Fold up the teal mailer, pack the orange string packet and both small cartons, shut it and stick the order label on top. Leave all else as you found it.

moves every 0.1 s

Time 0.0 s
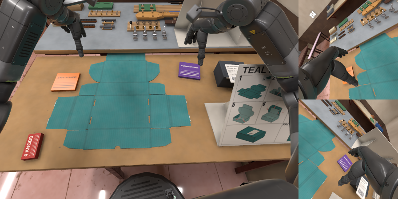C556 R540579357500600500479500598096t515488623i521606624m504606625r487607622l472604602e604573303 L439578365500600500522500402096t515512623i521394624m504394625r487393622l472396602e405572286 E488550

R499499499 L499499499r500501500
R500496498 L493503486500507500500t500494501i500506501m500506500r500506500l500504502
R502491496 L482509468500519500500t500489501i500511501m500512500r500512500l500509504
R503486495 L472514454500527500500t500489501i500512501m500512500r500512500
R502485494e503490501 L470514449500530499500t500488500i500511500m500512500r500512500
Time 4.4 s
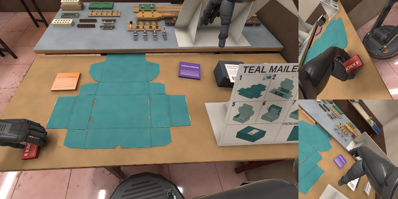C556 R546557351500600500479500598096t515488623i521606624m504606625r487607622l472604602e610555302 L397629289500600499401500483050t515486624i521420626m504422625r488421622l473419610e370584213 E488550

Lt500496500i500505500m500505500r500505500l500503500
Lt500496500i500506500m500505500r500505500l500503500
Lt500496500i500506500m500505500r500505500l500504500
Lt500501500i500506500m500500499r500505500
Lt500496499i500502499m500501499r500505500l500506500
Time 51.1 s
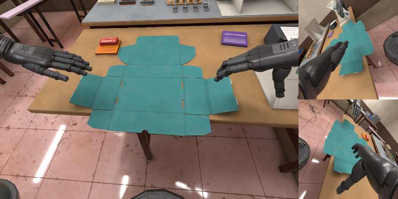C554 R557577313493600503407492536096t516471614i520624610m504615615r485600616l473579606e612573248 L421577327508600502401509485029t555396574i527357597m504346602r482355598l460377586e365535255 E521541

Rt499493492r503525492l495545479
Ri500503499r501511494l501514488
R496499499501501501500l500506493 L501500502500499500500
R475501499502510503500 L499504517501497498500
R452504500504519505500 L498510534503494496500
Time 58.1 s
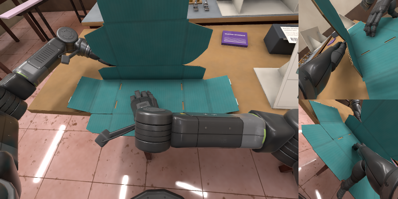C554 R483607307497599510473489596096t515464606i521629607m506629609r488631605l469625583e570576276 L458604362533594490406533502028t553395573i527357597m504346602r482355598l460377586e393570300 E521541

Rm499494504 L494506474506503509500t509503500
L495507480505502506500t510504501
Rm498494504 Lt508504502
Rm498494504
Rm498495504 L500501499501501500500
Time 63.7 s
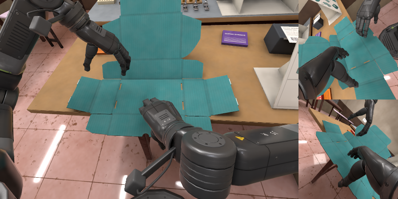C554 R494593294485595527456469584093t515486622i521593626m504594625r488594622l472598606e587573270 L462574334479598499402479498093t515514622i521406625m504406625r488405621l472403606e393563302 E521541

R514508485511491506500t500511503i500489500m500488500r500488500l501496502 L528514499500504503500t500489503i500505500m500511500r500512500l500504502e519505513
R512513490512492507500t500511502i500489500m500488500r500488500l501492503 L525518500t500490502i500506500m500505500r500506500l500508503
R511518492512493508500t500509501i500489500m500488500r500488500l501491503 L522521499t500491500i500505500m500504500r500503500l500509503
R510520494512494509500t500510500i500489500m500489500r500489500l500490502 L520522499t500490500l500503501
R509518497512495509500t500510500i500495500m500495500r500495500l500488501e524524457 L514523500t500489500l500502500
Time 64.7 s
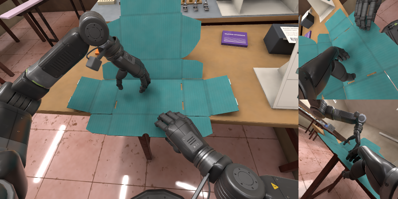C554 R501604297460574555456432559041t515517625i521573626m504574626r488574622l473576610e609592239 L475597335478597500403478501053t516487625i521420625m504417625r488414621l472412609e399573305 E521541

R503498512t500501500i501500500m500499500l500501500 L500516499t500501500i500498500m500499500
R501498505t500502500i500501500l500500499 Lt499509500
Rt499502500 L499504499i500489501m500493501
Rt499504500l500499500 Li500488501m500493502
Rt498504499 Lt500501500i500487501m500493502
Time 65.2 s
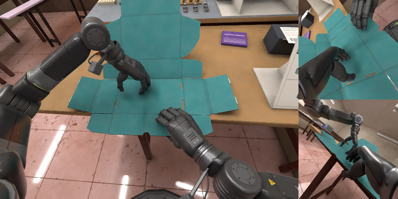C554 R502604299459572556458431559039t516518625i521573625m504573626r488574622l473576609e608593239 L475599335479598500402479501055t515491624i521423625m504419624r488414621l472413609e399574304 E521541

R501496501500501500500t498504499 Li500486500m500492501
R500485502497504498500t498504499e497487519 Li500485500m500492501
R499475503493507495500 Li500484500m500492501
R498470506489509493500 Li500483500m500492502
R499471510486510492500t500504500 Li500483500
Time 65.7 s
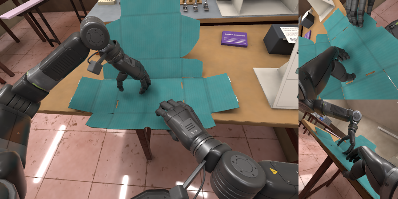C554 R502597301468579553460438568039t514518624i521573625m504573626r488574622l473576609e605586249 L475599336479598500402479501058t515491624i521420625m504416625r488414621l472413609e398574304 E521541

R500474514485511492500t501505500 Li501483499m500493501
R501477518484511491500t501506500 Li501483499
R502481522484511492500
R502484524484511493500t501507500e478467529 Li501484499
R503489526485510494500t501509500e480471523
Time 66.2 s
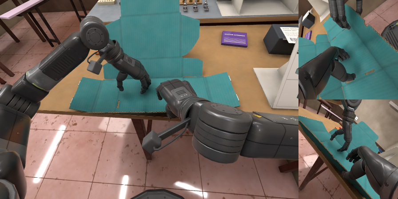C554 R503588311489595530470468590042t514515625i521573625m504573626r488574622l473576609e595570267 L475599336480598500402480500062t515491624i520415626m504413625r488414621l472413609e398574304 E521541

R503492528486507495500t501510499 Li501485498
R503497528489504496500t502512499 Lm501497501
R503502528491502497500t502512498 Li502486498m501498501
R503507527492500498500t502512498
R503509523493500498500t501511498 Li502490499m501499501
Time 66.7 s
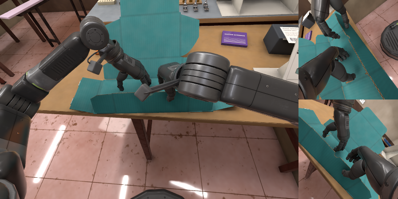C554 R505589325496599513473487595038t516520625i521573625m504573626r488574622l473576609e588564273 L475599336480598501402480500064t515491624i521411625m504413625r488414621l472413609e398574304 E521541

R502506513 Li501491500
R500500501 Li501492500m501500501
R499492488504500501500 Li501493500
R498488477508500502500 Li501494500
R498489471509499502500t500506499 Li501495500m501501501
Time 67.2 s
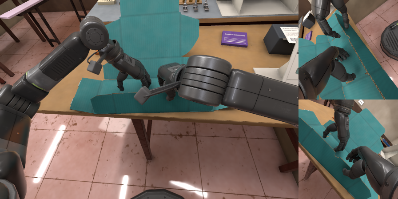C554 R505588321494598518474482595032t515525624i521573625m504573626r488574622l473576609e588564272 L475599336480598500402480500064t515491624i521411625m504414626r488414621l472413609e398574304 E521541

R497494470510498502500t500504499e510503494 Li501496500
R497499470511496503500t500502500 Li501496500
R497503471513493504500t500499500 Li501497500
R498506474513492505500t500498500 Lm500501500
R499506479511492504500t500496501 Li501498500
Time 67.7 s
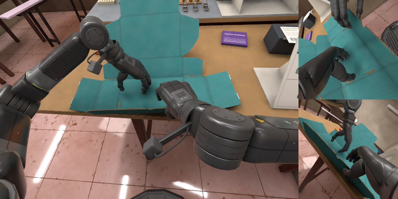C554 R503588308485592537467460586032t515525624i521573625m504573626r488574622l473576609e595570267 L475599335481598501402481500063t515491624i521412625m504414626r488414621l472413609e398574304 E521541

R499504488506495502500t500495501 Li501498500
R500501495 Li501499500m500501500
hold
Li501500501
Rt500499500
R505499498501497501500t500493500i500506500m500506500r500505500l500506500 Li501501501
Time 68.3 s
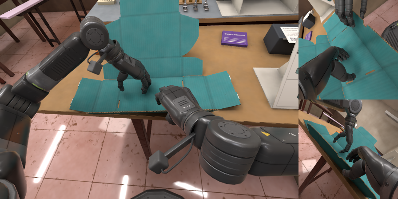C554 R503589306483590539465457583037t515521624i521573625m504573626r488574622l473576609e597573264 L475599335481598500402481500062t515491624i521413625m504415626r488414621l472413609e398574304 E521541

R512499497501493501500t500488500i500512500m500512500r500511500l500510500
R518499495501490501500t500484500i500516500m500516500r500515500l500514499 Li502502500
R519499495502488501500t500483500i500517500m500517500r500517500l500514497e532490471 Li502503500
R519499495502488501500t500482500i500516500m500517500r500517500l500513495
R518499495502488501500t500483498i500516498m500517499r500514500l500514493
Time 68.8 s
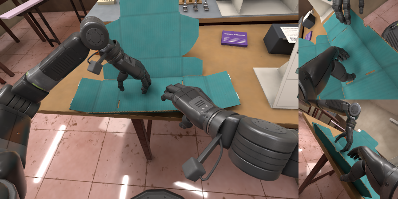C554 R509589304476589539453455576076t515501625i521593626m504593626r488593622l472593608e610570252 L475599335481598500402481500061t515491624i521413625m504416626r488414621l472413609e398574304 E521541

R518500497502487502500t500483495i500516495m500517496r500517496l500514492 Li502503501
R518502499502485503500t500484493i500516492m500517493r500516493l500514491 Li502504501m499499500
R519503501503483503500t502483490i500516490m500517489r500515491l499514490
R518503503503482504500t499483488i500518487m500514490r500513491l498514487
R512501507503485504500t498488490i500514489m500511491r500514489 Li502504501
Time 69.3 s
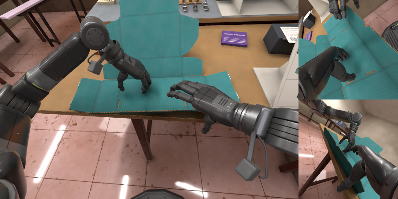C554 R519590304462586534435449557096t516471614i521622614m504622615r488620613l471617592e622561237 L475599335481598500402481500061t515491624i521414625m503415626r488414621l472413609e398574304 E521541

R504498511502491503500t500493494i500508493m500508493r500509493 Li502505501m501500500
R498497511501493502500t501496496m500505496r500506495l499504495e496469512 Li502505500
R495498511501494502500t501498497l499504495e492461517
R493498511501494502500e483443524
R498497515501496501500e475432524
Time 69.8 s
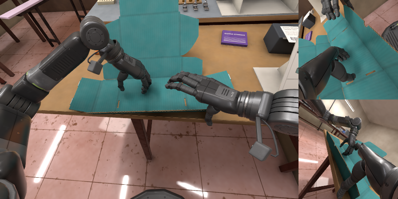C554 R518590309453583530431444546096t515464606i521630607m504630608r488631604l470624585e619541243 L475599335480598500402480500061t515491624i521415625m504416625r488414621l472413609e398574304 E521541

R503491528501501499500e474444521
R504490536500506498500e479471518
R499492532499507498500t499500501e491503514 Li500504500
R494495521498506498500e507540507 Lm499500500
R495496517498507498500t499501501e510555504
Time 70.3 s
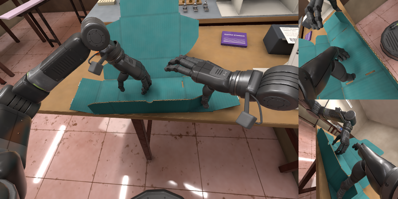C554 R518587324457584532433446551096t515463606i521630607m504630608r488631604l469625584e613533251 L475599335480598500402480500060t515491624i522416625m504416625r488414621l472413609e398574304 E521541

R497495518499508498500e504547505
R493495521499509498500e495537511 Li500503501m500499500
R480498525497513496500e481534524
R469502527495517495500
R461508519494518494500
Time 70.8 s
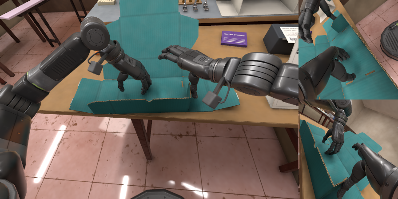C554 R512586336469588535442453567096t515464606i521630607m504630608r488631604l469625584e606553260 L475599335480598500402480501060t515491624i521416625m504415625r488414621l472413609e398574304 E521541

R460516505494517495500
R465519492495512496500 Li500503501
R475517487497507497500
R487510490 Li500503500
R496504495
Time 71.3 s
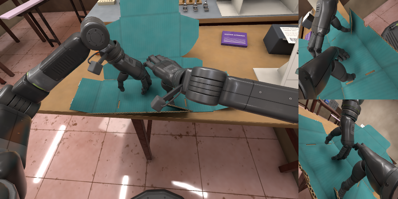C554 R498594334481593532453463580096t514464606i521630607m504630608r488631604l469625584e593561270 L475599335481598500402481501060t515491624i521416626m504415625r488414621l472413609e398574304 E521541

Rt502500500
hold
hold
hold
R504486503495494496500 Li500502501
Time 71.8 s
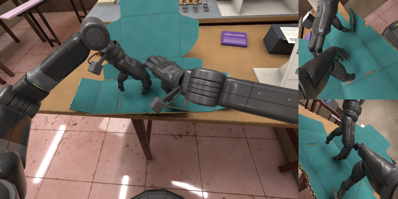C554 R498594334481593532453463580096t515464606i521630607m504630608r488631604l469625584e593561270 L475599335480598500402480501061t515491624i521416625m504415625r488414621l472413609e398574304 E521541

R509472507490488492500
R510465505488484490500
R511471500486484489500 Li500502500
R518477501486487489500
R527481504486492489500
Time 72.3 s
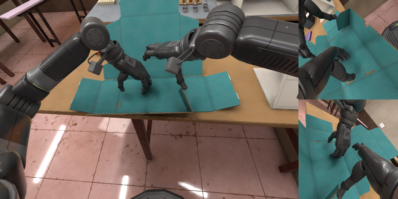C554 R505581335493599509431489571096t516464606i521630607m504630608r488631604l469625584e591540272 L475599335480598500402480501061t515491624i521415625m504415625r488414621l472413609e398574304 E521541

R536488508488499489500e496483500
R541494511490505490500e499485498
R544497512491508490500
R544497513492508490500
R543498513492508490500
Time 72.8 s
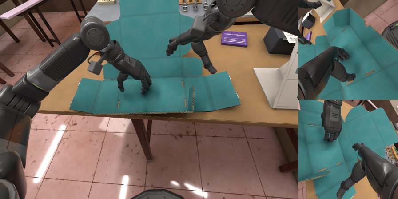C554 R526578340511599490436515575096t516464606i521630607m504630608r488631604l469625584e590534271 L475599335480598500402480501061t515491624i521415625m504415625r488414621l472413609e398574304 E521541

R543498514492508490500
R544498514492508489500
R543498514492508490500t499500500
R543500514492508490500
R540504514493507490500
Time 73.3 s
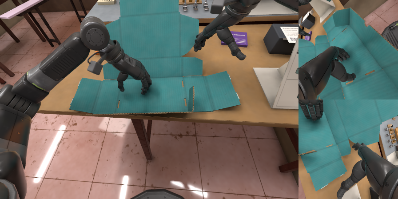C554 R549577347525593473451536579096t515464606i521630607m504630608r488631604l469625584e584532274 L475599335480598500402480501061t515491624i521415625m504415625r488414621l472413609e398574304 E521541

R528518514494505493500e479506511
R514533513495503497500
R503540513495500501500
R497538511495498504500 Li500502501
R494523506495497506500
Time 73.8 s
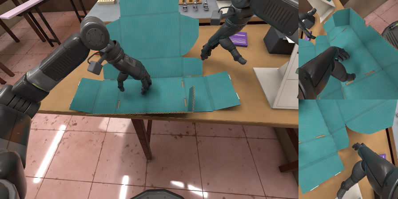C554 R556592354527588462455547576096t515464606i521630607m504630608r488631604l469625584e572540280 L475599335480598500402480501061t515491624i521416625m504415625r488414621l472413609e398574303 E521541

R494508500496497507500
R494499498496497507500
R494498498496497507500
R493498496496497507500e454505508
R495498495497497506500e478502503
